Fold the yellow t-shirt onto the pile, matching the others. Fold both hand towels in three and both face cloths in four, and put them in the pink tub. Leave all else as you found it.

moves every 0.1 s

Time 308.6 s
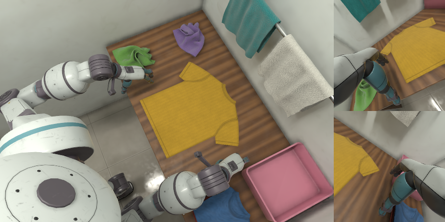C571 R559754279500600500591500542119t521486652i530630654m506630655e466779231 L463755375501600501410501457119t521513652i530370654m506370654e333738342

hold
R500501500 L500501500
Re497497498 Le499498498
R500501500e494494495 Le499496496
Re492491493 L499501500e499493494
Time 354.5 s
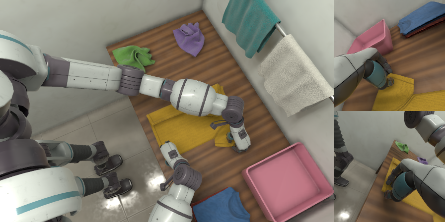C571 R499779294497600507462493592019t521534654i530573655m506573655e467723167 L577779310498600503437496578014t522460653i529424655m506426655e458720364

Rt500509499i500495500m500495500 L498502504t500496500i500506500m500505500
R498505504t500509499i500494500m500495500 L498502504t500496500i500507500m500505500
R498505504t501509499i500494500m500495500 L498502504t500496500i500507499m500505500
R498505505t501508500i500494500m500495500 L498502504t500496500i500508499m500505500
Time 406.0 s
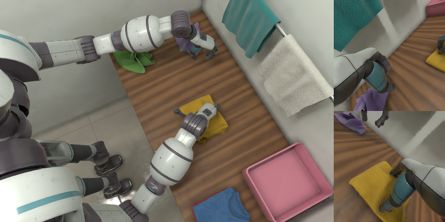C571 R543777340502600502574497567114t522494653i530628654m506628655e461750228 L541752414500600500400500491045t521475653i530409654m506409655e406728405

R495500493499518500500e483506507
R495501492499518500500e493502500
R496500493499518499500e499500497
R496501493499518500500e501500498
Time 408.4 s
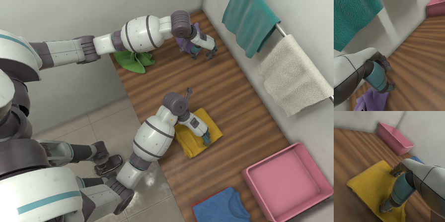C571 R533777322502600499575498434115t522493653i530628654m506628654e446753251 L541752414500600500400500491045t521475653i530409654m506409655e406728405

R498500497499508500500
hold
Rt500501500
hold
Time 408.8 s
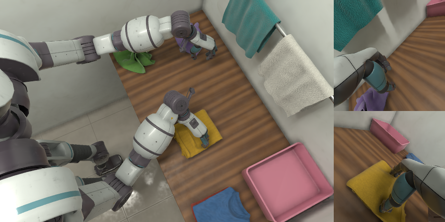C571 R532777321502600498569497427115t522493653i530628654m506628655e445753254 L541752414500600500400500491045t521475653i530409654m506409655e406728405

hold
Rt499500500
hold
hold
Rm500501500
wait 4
R500493500t500507502i500497501m500498500 L499501492500501500500t500502500i500498500m500498500
R501487500t500509501i500494500m500495499 L499502485499502501500t500503500
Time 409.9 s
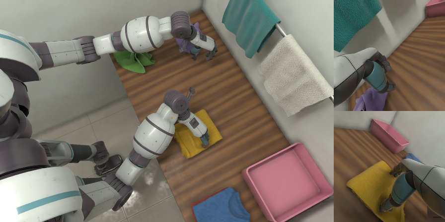C571 R532776321502600498569497427114t522494653i530627654m506628655e445753254 L541753413500600500400500491046t521475653i530409654m506409655e406728405

R503485500500496500500t500511500i500491500m500491499 L499502481499502501500i500498500m500498500
R504488499500491500500t499509499i500490499m500490500 L500502481499502501500
R505489499500488500500t499509500i500490500m500489501 L500503480499503501500
R506489499500487500500t500509500i500490500m500489501 L500502479
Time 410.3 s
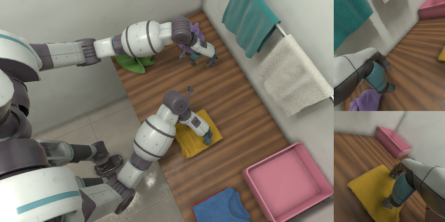C571 R534770321502600498578497437085t521508653i530613655m506615655e448753251 L540754404498600498400498496050t521477653i530407654m506407655e406730403

R507491500500487500500t500510500i500490500m500489500 L500502479498502500500
R507492500501487500500t500511500i500489500m500489500e511499483 L499503479498503501500
R507495499501487501500t500510500i500489500m500489500e512499482 L500503479498503501500
R508496499501487501500i500489500m500489500 L500503477499503501500
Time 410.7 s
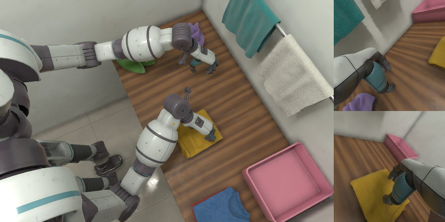C571 R536767321502600498587498451062t521519653i530601655m506603655e452752244 L540755396498600496400498499050t521477653i530407654m506407655e407731400

R509498499500486502500t500501500i500495500m500495500 L500504476499503501500
R510497499500485502500t500501500i500496500m500495500 L501504476498503501500
R510498499501485502500t500503499i500497499m500498499 L501505476498503501500
R510499499501485502500t501516497i500489498m500494498 L501505476498503501500
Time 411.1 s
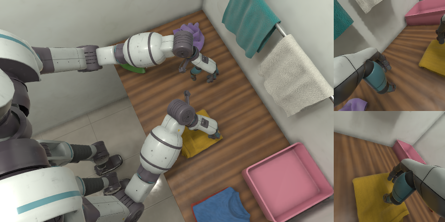C571 R541766320499600498596500473050t522524653i530593654m506595654e457751237 L541757384496600494400496504050t521477653i530407654m506407655e408733397

R511498499501485502500t500501500i500499500m500498500 L501504476498503501500
R511498499501485502500t500506499i500496500m500497500 L501503475498503501500
R511498499501485502500t499492501i500505501m500501501e516493481 L501504476499503501500
R512499498501484502500 L501505476498503501500
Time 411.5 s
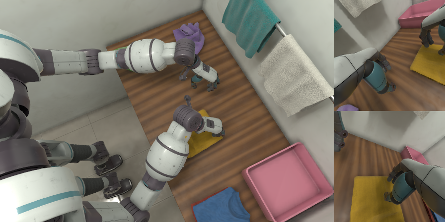C571 R545765320497600498600503495044t521527652i530591654m506593654e463749231 L541758374494600492400495508050t521477653i530407654m506407655e410735394

R513499498501485502500 L502504477498503501500
R512500499501485503500 L502505477498502502500
R512499499501486502500 L502504479498502502500
R512499499500486502500 L503504479497502502500
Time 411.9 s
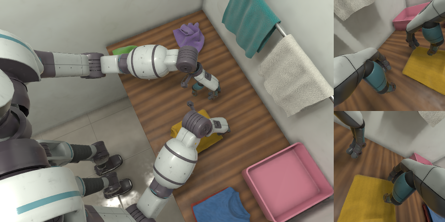C571 R550765320494600497598506517049t521523653i530593654m506593654e469746224 L542760365491599489401493512050t521477653i530407654m506407655e413736390

R512500498500487502500 L503505480497502502500
R512499499501487502500 L502505481498502501500
R512499499501488502500 L502505481498502501500
R511499499501488502500 L502504481498502501500
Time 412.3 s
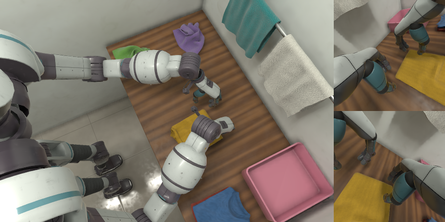C571 R555765319492600496593509535049t521523653i530593654m506593654e475743220 L543762356489598486402491515050t521477653i530407654m506407655e415737386

R511500499501488502500 L503504482498502502500
R511500499501489501500 L502505484
R507500499501493501500 L502503489499501501500
hold
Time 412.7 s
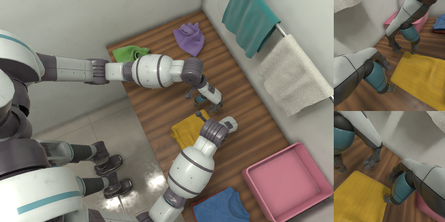C571 R559765319491599495587510547050t521523653i530593654m506593654e480740217 L544764350487598485402489517050t521477653i530407654m506407655e418738383

R500500500
hold
hold
L500500500
R500500501 L500500501
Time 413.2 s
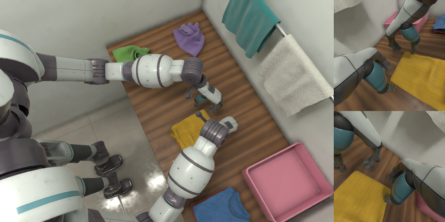C571 R559765319491599495588510547050t521523653i530593654m506593654e480740217 L543764350487598485402489517050t521477653i530407654m506407655e418738383

R499500503 L499500503 B500499499
R498500505 L498500505500499500500 B500499497
R498500507500499500500 L497500506 B500499495
R498500509500498500500 L496500508500498500500 B499499493
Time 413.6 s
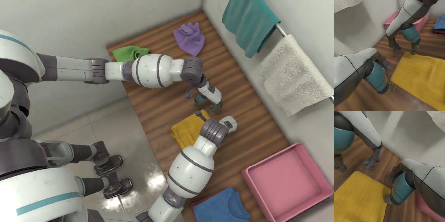C571 R559765319491599496588510547050t521523653i530593654m506593654e480740218 L543764351487598485402489517050t521477653i530407654m506407655e418738383

R498500512500498500500 L495500511 B499498491
R497500515500498500500 L494500513500498500500 B499497490
R497500517500498500500 L494499516500498500500 B499497488
R496500519500497500500 L494500518500497500500 B499497487
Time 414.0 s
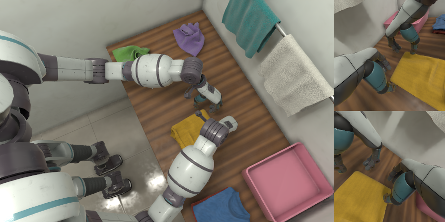C571 R559765320491599495588510547050t521523653i530593654m506593654e479740218 L543764351487598485402490517050t521477653i530407654m506407655e417738384

R495500521500497500500 L493501520500497500500 B499496485
R494500524500497500500 L491501522500497500500 B499496484
R494500525500496500500 L490500523500496500500 B498495483
R494500526500496500500 L490500524500496500500 B498495482
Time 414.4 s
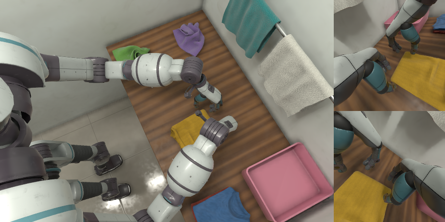C571 R559765320490599495587511547050t521523653i530593654m506593654e478740220 L543764351487598485402490517050t521477653i530407654m506407655e417737385

R493499528500496500500 L489500526500496500500 B498495480
R493500530500496500500e506498518 L489500528500496500500 B498495479
R493500532500496499500 L488501529500496500500 B498495478
R492500533500495499500 L487500530500495500500 B498494478
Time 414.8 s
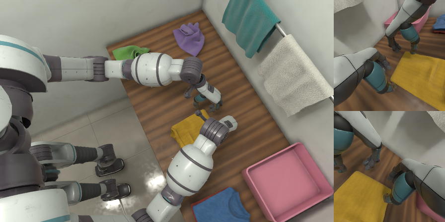C571 R558765320491599495587511547050t521523653i530593654m506593654e477739220 L543764351487598485402490517050t521477653i530407654m506407655e417737386

R492499533500495500500 L487500530500495500500 B498494477
R492499534501495500500 L487500532500495501500 B498494476
R492501534501495500500 L487500532500495501500 B498494475
R492500536500495500500 L486500533500495500500 B498494475
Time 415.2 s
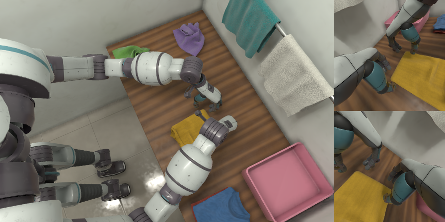C571 R558765320491599495587510548050t521523653i530593654m506593654e475739222 L543764351487598485402490516050t521477653i530407654m506407655e417736388

R491500536500495500500 L486501533500495500500 B498494475
R491500536500495500500 L486500534500495500500 B498494475
R491500536500495500500 L486501533500495500500 B498493475
R492499536500495499500 L486500533500495500500 B498493475
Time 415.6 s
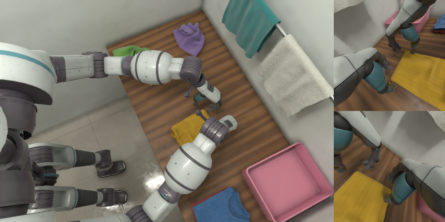C571 R559765320490599495587511548050t521523653i530593654m506593654e473737224 L543764352488598484402490516050t521477653i530407654m506407655e417734390

R491500535500495499500 L486500533500495500500 B498494475
R491500535501495500500e505496520 L486500532500495500500 B498494475
R492499535501495500500 L486501532500495501500 B497494476
R492500533500495500500 L487501531500495501500 B497494477
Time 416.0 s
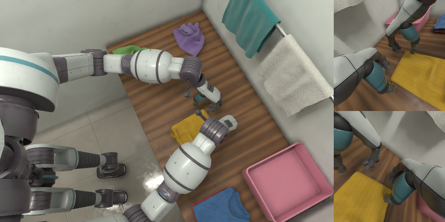C571 R559765321491599495587511548050t521523653i530593654m506593654e471736224 L543764352487598484402490516050t521477653i530407654m506407655e416732392

R492500532500495500500 L488500530500495500500 B498494477
R492499531500496500500 L488500529500496500500 B499494478
R493499530501496500500 L489500528500496500500 B498495479
R494500529500496500500 L489501526500496500500 B498495480
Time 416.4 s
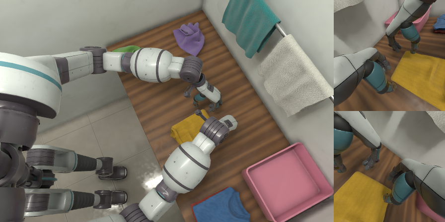C571 R558765320490599495587511548050t521523653i530593654m506593654e469734225 L543764352487598484402490516050t521477653i530407654m506407655e416729393

R493500527500496499500 L489501525500496500500 B498495481
R494499525500497499500 L490499523500496500500 B499495482
R494501523501497500500 L491500521500497500500 B499496483
R495501521500497500500 L492500520500497500500 B499496485
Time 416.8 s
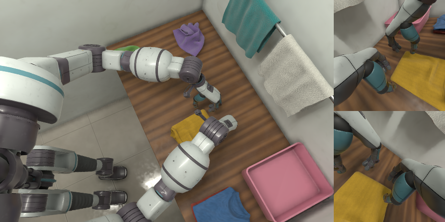C571 R558765320491599495587510548050t521523653i530593654m506593654e467732226 L543763351488598484402490516050t521477653i530407654m506407655e416726394

R496501519500497500500 L493501518500497501500 B499497487
R496499518500497500500 L494500516e491498503 B499497488
R497499515 L494501514500498500500 B499498489
R497499513500498500500 L495501511 B499498491
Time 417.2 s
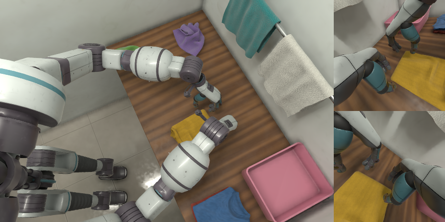C571 R559765320491599495587511548050t521523653i530593654m506593654e466731227 L543764352487598484402490516050t521477653i530407654m506407655e416725394

R497500510 L496500509501498500500 B499498493
R498501507 L497500508 B499498495
R499500505 L498500505 B500499496
R500500503501499500500
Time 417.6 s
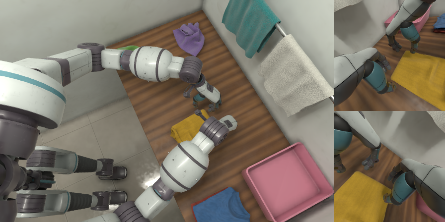C571 R558765320491599495587511547050t521523653i530593654m506593654e465730227 L543764352487598485402490516050t521477653i530407654m506407655e415724394

L500500501
R500501500500500500500
hold
hold
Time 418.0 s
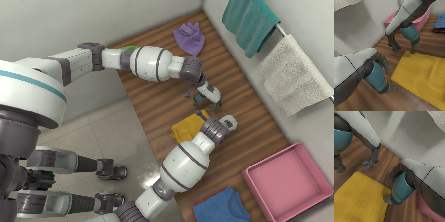C571 R559765320491599495587511548050t521523653i530593654m506593654e465730227 L543764352487598485402490516050t521477653i530407654m506407655e415724394

R501502499500498500500t500503500i500497500m500497500e503498495 L502502497501498500500t500496500i500503500m500504500
R502505498500497500500i500499500m500499500e507497490 L505504493502497499500t500495500i500502500m500501500
R503506497501496499500t501513498i500493499m500496499e508496487 L506506491503496499500t501486498i500508499m500504499
R502507498501496499500t500502500i500499500m500498500e507496487 L506506492503496499500t500499500i500502500m500501500
